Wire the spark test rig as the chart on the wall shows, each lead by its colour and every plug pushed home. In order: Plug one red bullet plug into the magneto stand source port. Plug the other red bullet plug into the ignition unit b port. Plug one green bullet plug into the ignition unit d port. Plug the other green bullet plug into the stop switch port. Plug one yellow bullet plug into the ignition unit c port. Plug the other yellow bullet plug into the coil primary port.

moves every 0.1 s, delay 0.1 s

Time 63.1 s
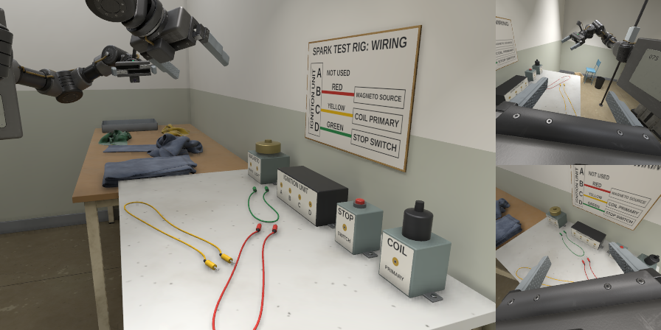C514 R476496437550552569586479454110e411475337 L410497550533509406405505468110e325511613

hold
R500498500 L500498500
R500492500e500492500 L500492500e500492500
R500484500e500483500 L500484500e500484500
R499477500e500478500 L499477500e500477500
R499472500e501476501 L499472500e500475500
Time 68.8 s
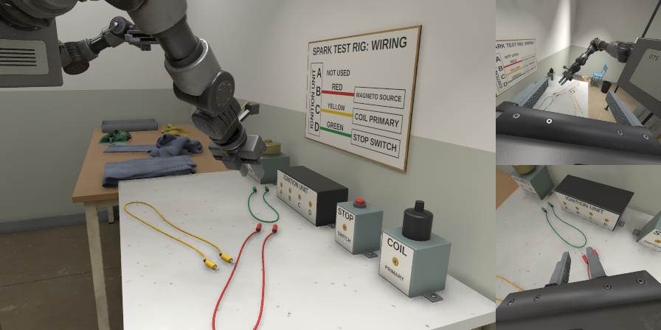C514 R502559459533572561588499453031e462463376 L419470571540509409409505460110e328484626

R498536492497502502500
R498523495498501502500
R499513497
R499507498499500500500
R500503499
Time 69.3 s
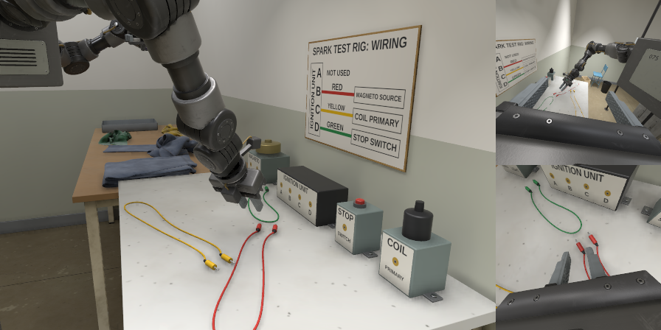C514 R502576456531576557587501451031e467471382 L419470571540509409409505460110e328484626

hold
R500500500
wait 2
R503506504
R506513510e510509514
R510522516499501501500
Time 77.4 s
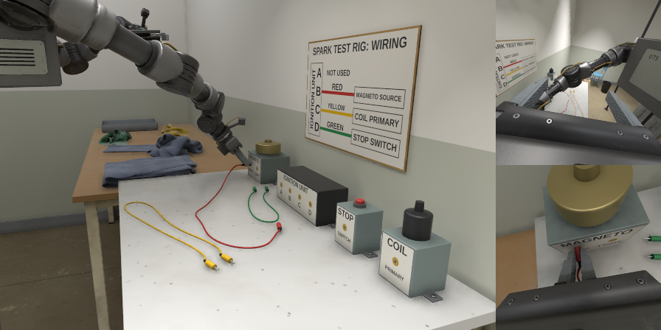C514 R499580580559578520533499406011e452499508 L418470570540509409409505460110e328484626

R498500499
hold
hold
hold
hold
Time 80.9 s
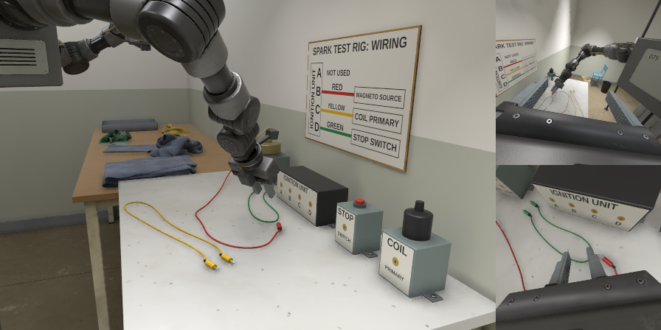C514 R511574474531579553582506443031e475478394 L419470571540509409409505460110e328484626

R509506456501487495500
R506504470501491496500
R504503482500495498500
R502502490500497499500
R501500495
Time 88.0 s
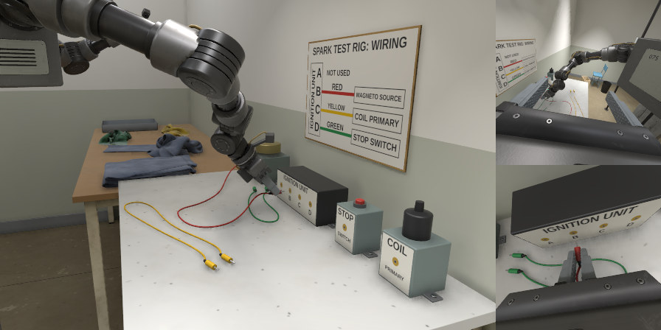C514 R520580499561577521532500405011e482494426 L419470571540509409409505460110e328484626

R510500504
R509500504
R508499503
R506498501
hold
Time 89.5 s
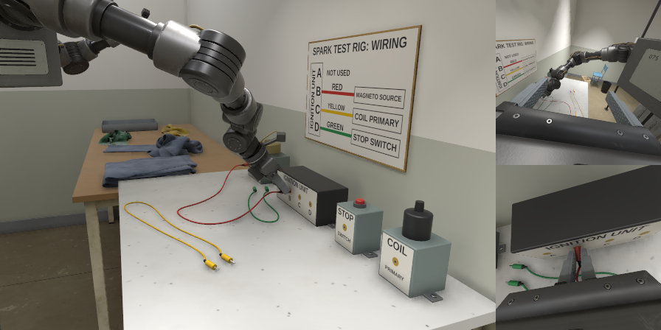C514 R526580502559578521533500406011e483494430 L418470571540509409409505460110e328484626

R499499498
R498499498
hold
hold
R498499499500500499520
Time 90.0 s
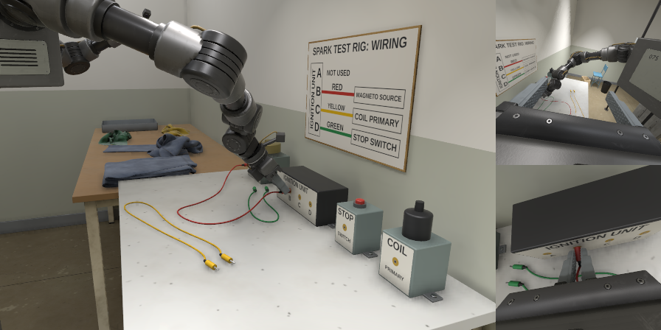C514 R526580502560577521533500405011e483494429 L419470571540509409409505460110e328484626

hold
hold
R500499499
R499498500
R495491499
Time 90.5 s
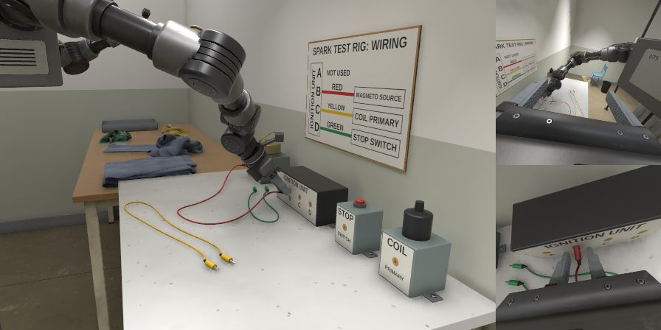C514 R526580501561576521533500405031e482494428 L419470570540509409408505460110e328484626

R489483498
R484478500500495500500
R480478507500490500500
R482487515500485500500
R486497522500482499500
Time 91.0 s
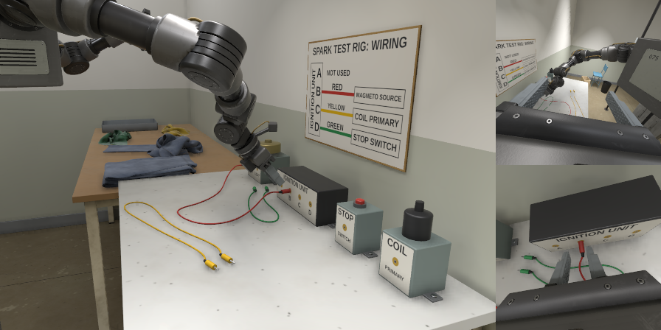C514 R520572502560576525539500408031e483490424 L419470571540509409409505460110e328484626

R489503524501480499500
R489503525501479499500
R489501524501480499500
R487501524501480499500e502497505
R487500523501480500500
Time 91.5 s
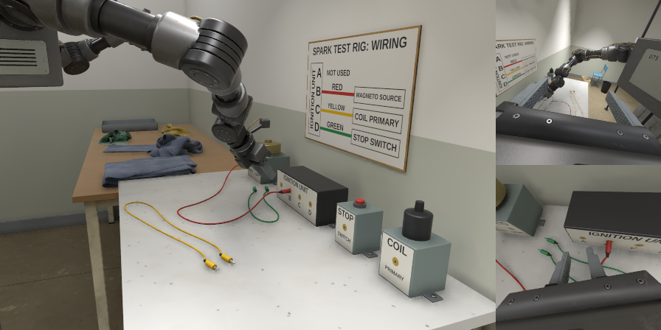C514 R514572514549575544567499426031e483490424 L419470571540509409409505460110e328484626

R487500523501480500500
R488502523501480500500
R488505523501480499500
R488506522502480499500
R488507521502481500500
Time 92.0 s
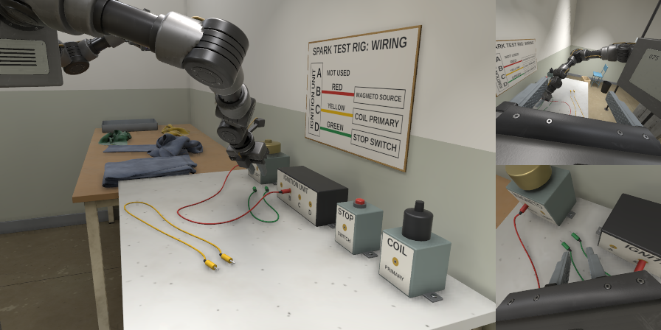C514 R507573525531574559589499454031e484490428 L419470571540509409409505460110e328484626

R491507515501486500500
R493504511500491500500
R496502505500495500500
R498501503
R499501501500499500500
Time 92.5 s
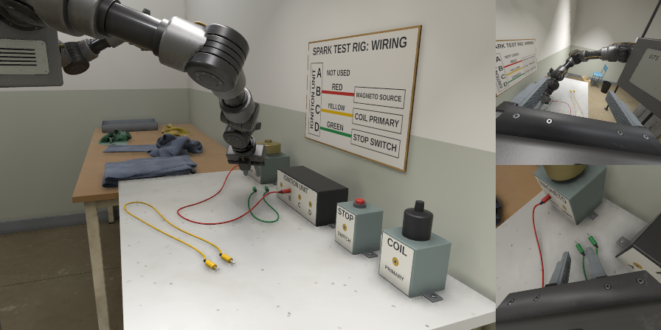C514 R503576533517573566597500475031e484491434 L419470571540509409409505460110e328484626

hold
hold
R502507505
R503515510498501501500
R505524516497503501500
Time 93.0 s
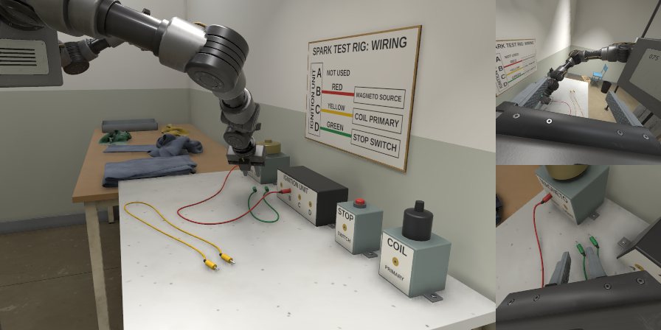C514 R503577534517573566597500476031e484492435 L419470571540509409409505460110e328484626

R506529518496503501500
R504528513497502501500
R502521507
R501514501
R499508500
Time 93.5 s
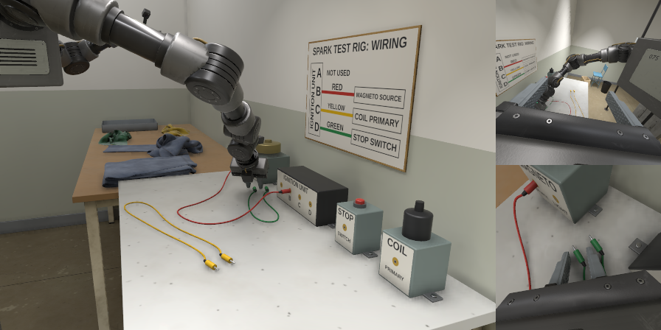C514 R505590541517577562596500473031e481499447 L419470571540509409409505460110e328484626

hold
hold
hold
R500502500500500500469
hold
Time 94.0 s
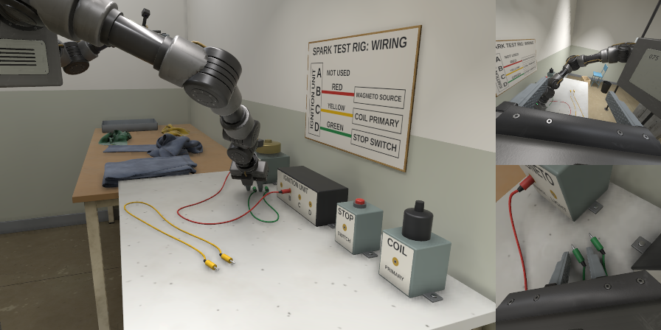C514 R505591540518576562596500472031e481501448 L419470571540509409409505460110e328484626

hold
hold
hold
hold
hold
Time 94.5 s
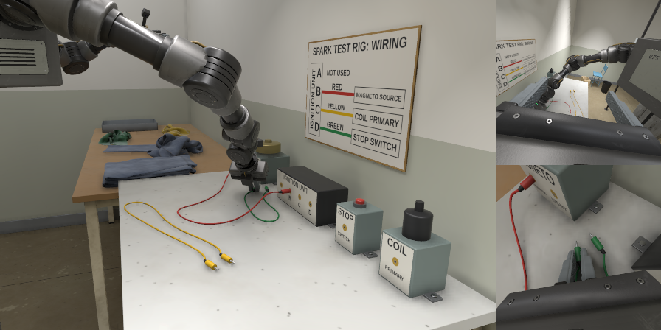C514 R505591540518576562596500472011e481501448 L418470571540509409409505460110e328484626

hold
R500492498500501500500
R498480496500502500500
R495463494501503500500
R490452493502504499500
R485446494503507498500e509474476
R481445498505510498500e507477481
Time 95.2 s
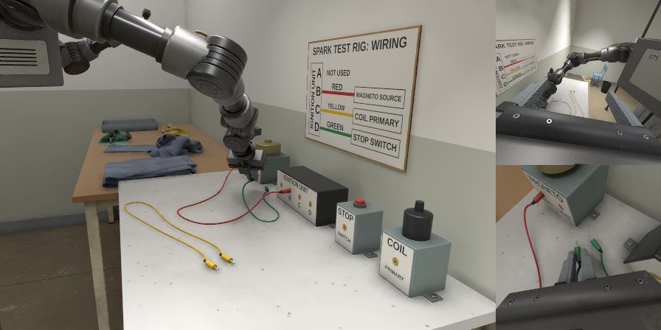C514 R503579538521575562595500468011e484494440 L419470571540509409409505460110e328484626

R479445502506512497500
R478445504507512496500
R477445504507512496500
R478445503507512496500
R479447498507514497500
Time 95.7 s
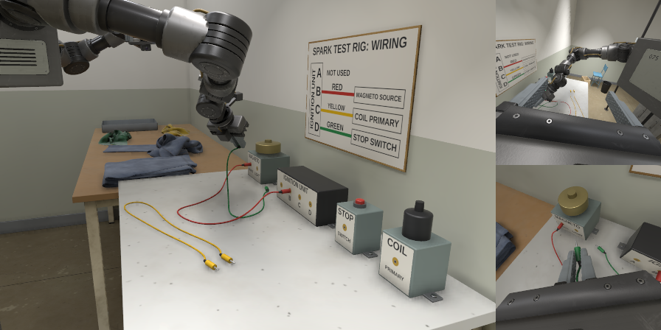C514 R493551538537567564587499451011e486485433 L419470571540509409409505460110e328484626

R482451492506515497500e507479521
R493469475504516498500e507479513
R506490458501516500500e504484497
R516509448499514502500e499495473
R521520445498512503500e494502457
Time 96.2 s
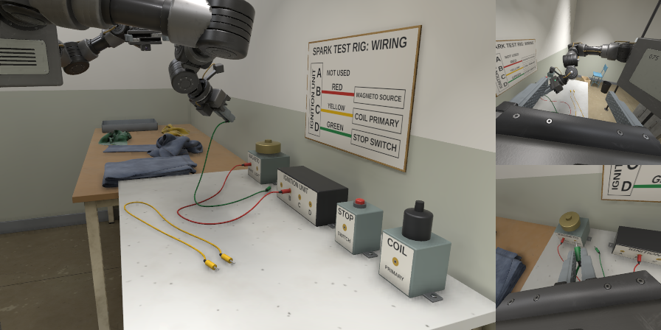C514 R487532529555560558572501431011e488477436 L418470571540509409408505460110e328484626

R522525445497511503500
R521525446497510503500
R520523448497510503500
R520523448498510503500
R520524449498510503500
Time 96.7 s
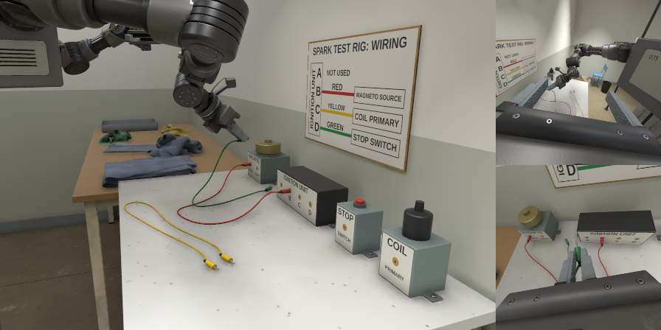C514 R499545500562566542556501417011e482478408 L419470571540509409409505460110e328484626

R521526449498510504500
R524529454497509504500
R527533460497508504500
R529538466497506505500
R530540472498506505500e500504502
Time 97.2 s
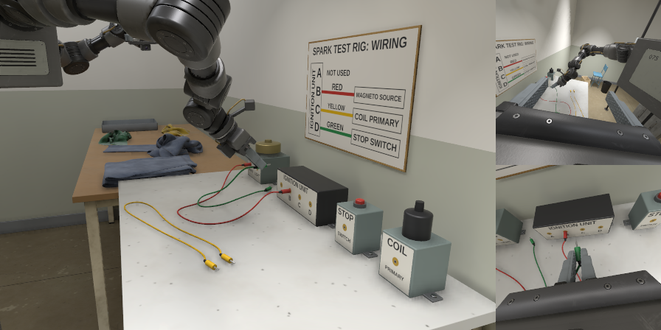C514 R511560477563572529542500409011e476478396 L419470570540509409409505460110e328484626

R528543479498506505500
R526541487499506503500
R522533495499504502500
R520521503500503501500
R515509506
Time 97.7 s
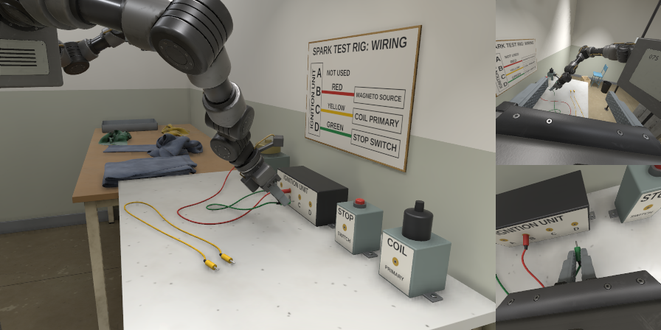C514 R523578469560576522534500406011e477483401 L419470571540509409409505460110e328484626

R510503505
R506500502
R504499501
hold
R501500501
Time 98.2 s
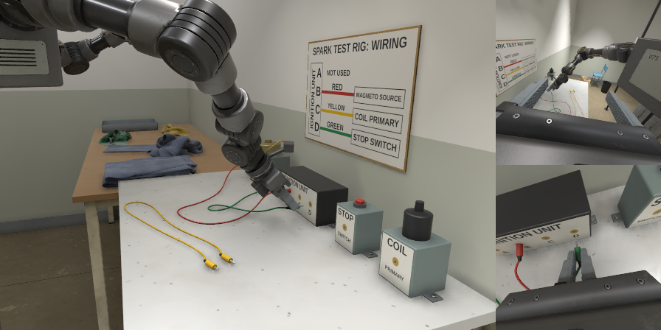C514 R529581471560577522533501406011e478485405 L419470571540509409409505460110e328484626

hold
hold
hold
hold
R505499502
R510498504
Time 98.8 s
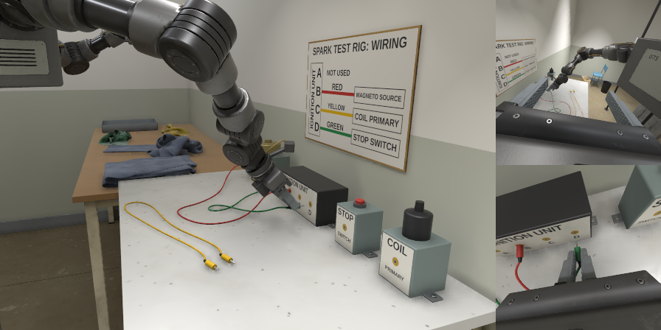C514 R529581471560577522533501406011e479486405 L419470571540509409409505460110e328484626

R512498505
R510499504
R509500503
R508500503
hold
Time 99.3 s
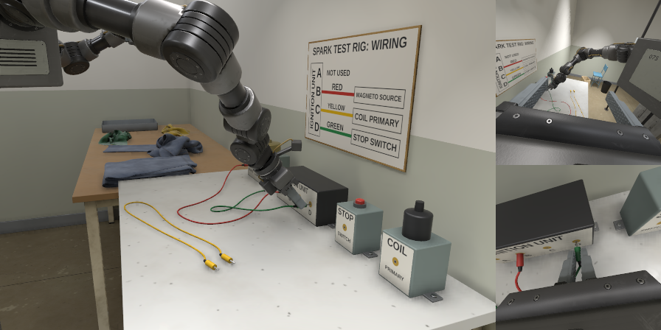C514 R534580472560577521533501406011e479486407 L419470571540509409409505460110e328484626

R504500502500500499500
hold
hold
hold
R505500502
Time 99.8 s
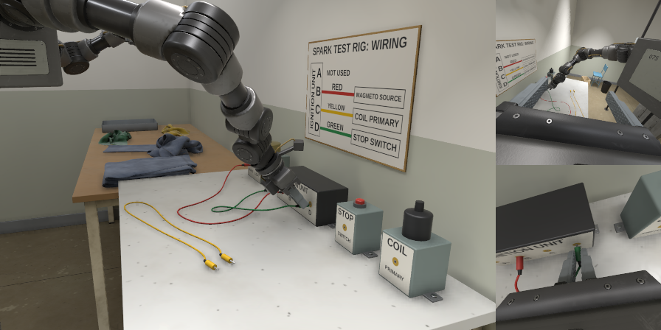C514 R535580473561577521533500406011e480486408 L419470571540509409409505460110e328484626

R508500503
R510500504
R511500504
hold
R508500503
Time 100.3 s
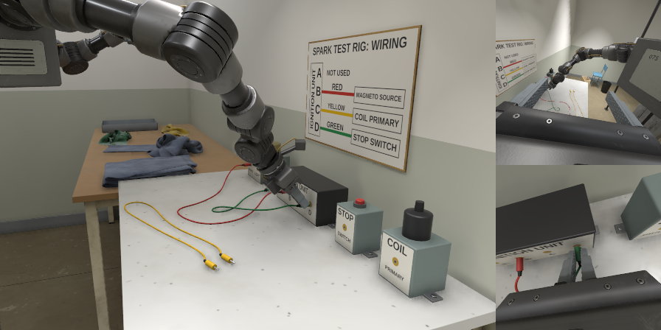C514 R536580473560577521533500406011e480486409 L418470570540509409409505460110e328484626

hold
hold
R502500502
R498500500
hold
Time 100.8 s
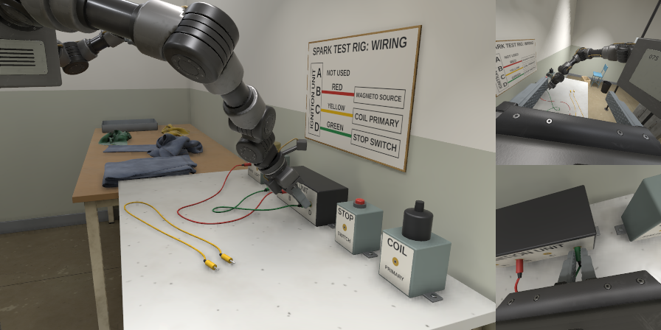C514 R536580473560577521533500406011e480486409 L418470570540509409409505460110e328484626

hold
hold
hold
R498499500
R498499500500500500520
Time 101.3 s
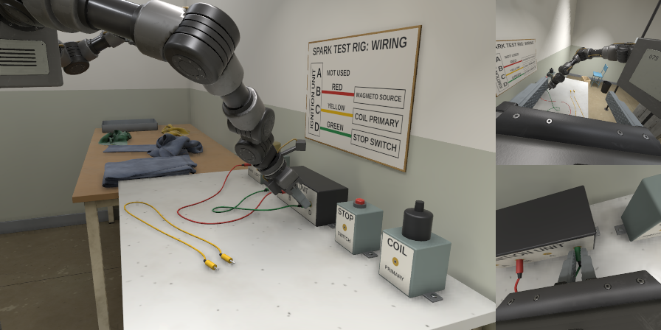C514 R536580473561576521533500405011e480487409 L419470571540509409409505460110e328484626

hold
hold
hold
R497496499
R493489497
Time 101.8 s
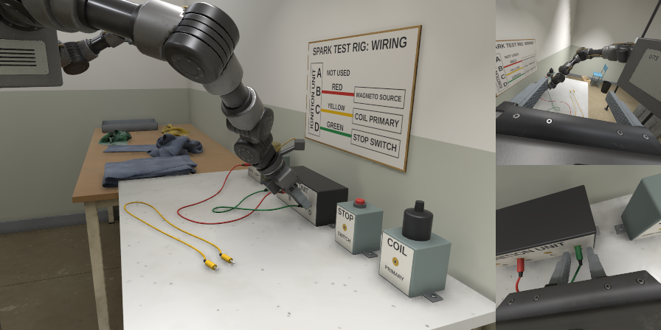C514 R536580473561576521533500405031e480486409 L418470571540509409409505460110e328484626

R487481502500499500500
R480476512500497500500
R477480528500495499500
R480492542500493498500
R483502552500492498500e509511532
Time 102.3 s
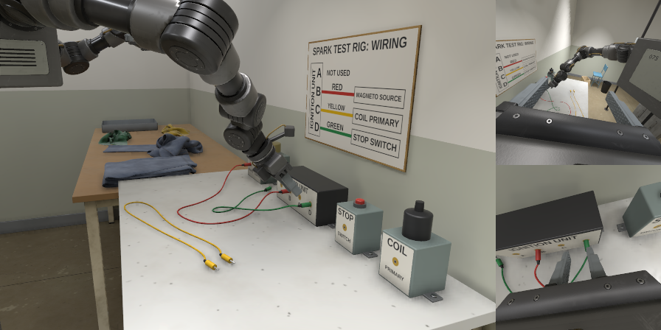C514 R528571478561576524536500407031e480483406 L419470570540509409409505460110e328484626

R485504555500492498500
R484502556501492498500
R483501554501492498500
R483500554501492498500
R483501554501492498500
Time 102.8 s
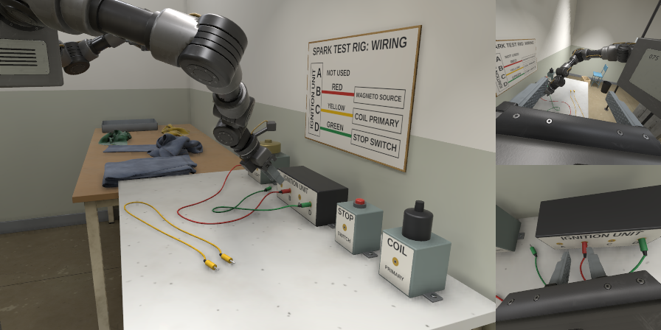C514 R520572505559574533549499413031e483489423 L419470571540509409409505460110e328484626

R484505553502492499500
R485508550502492499500
R487509542501493499500e498509534
R490506529
R495503517501498499500
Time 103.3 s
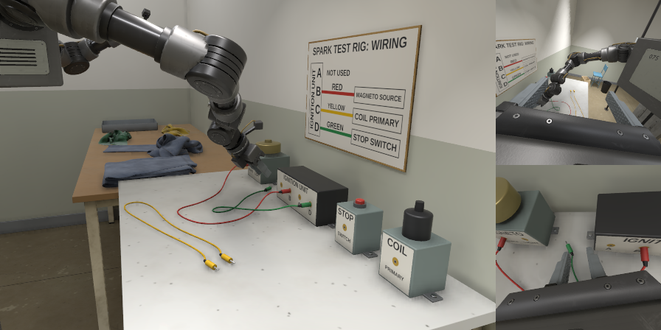C514 R512575531556572542560500420031e483496442 L419470571540509409409505460110e328484626

R496502509501498499500
R498501504
R499500503
hold
hold
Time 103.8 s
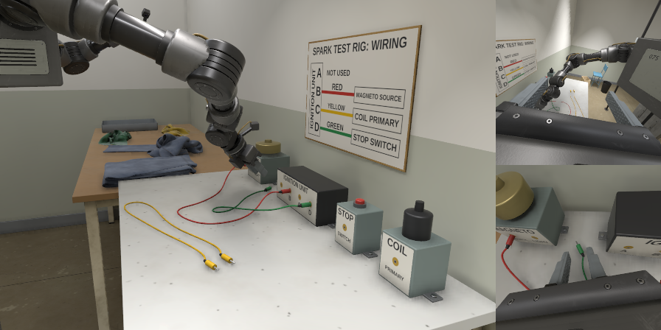C514 R510576536556571544562500422031e482497446 L419470571540509409409505460110e328484626

hold
hold
hold
R505507503
R509514506
R513523510500499501500
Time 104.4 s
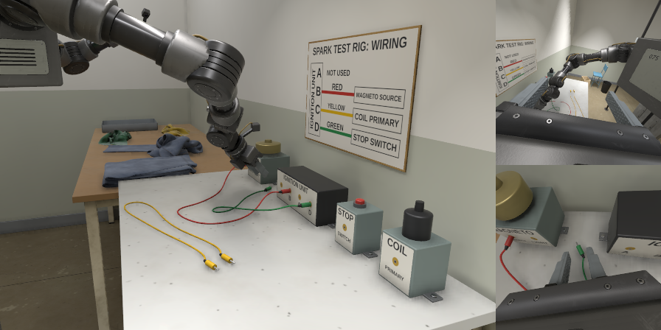C514 R511578537556570544562500422031e482497447 L419470571540509409409505460110e328484626

R515528511
R512527508500499500500
R506522504
R502513501
R500508500
